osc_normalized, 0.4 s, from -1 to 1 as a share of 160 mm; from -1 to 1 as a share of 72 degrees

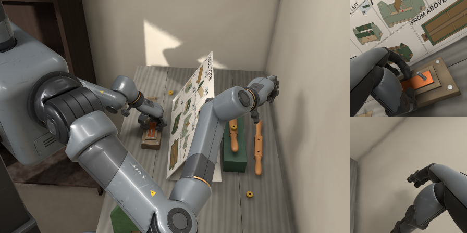R 591 -367 340, 51 -14 -85, 86 20 48, 96, tips 17 -13 122, 29 106 124, 6 107 125, -13 40 67. L 488 16 37, -3 2 -100, -78 63 4, 9, tips 17 -28 108, 25 -61 109, 6 -44 64, -14 -43 57. Base. Camera -188 -747 1063, 53 50 -69, 69 -72 0

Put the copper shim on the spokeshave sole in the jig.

[0.000, 0.000, 0.000, 0.000, 0.000, 0.000, -0.43, 0.001, 0.092, 0.005, -0.008, -0.109, 0.005, 0.000, -0.106, 0.000, 0.000, 0.000, 0.000, 0.000, 0.000, 0.000, 0.000, 0.000, 0.000, 0.75, -0.006, 0.042, 0.010, 0.000, -0.038, 0.010, 0.000, 0.000, 0.000, 0.000, 0.000, 0.000, 0.000, 0.000, 0.000]
